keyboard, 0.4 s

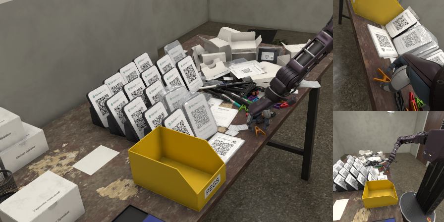R 242 740 1102, 1 100 0, -100 1 -1, 20, tips 12 17 105, 13 62 105, 5 37 62, -9 34 55, -18 33 50. Camera 1521, -5 50 86, 99 10 0

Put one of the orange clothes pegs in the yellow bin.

> f7 w1
